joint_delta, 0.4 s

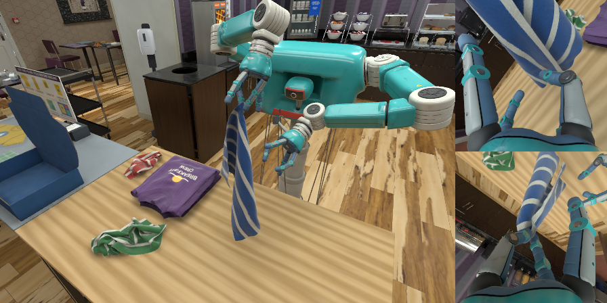R joints 110 20 -67 56 -102 96 157, 582 -19 1346, 45 -9 -89, 17 99 -1, 0, tips 0 -7 125, 75 0 122, 0 5 127, -75 0 122. L joints 80 44 -87 118 -162 63 9, 520 48 1139, 79 -35 -50, -35 -93 11, 39, tips 0 27 123, 93 0 112, 0 -26 123, -95 0 110. Torso joints 603. Base. Camera 1112 249 1590, -71 -44 -55, -51 86 -2

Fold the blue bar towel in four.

Rt500528479i501500500m500456464r500500500 L500500500500500500500501t500500500i503500497m500499500r498500498 B500500500
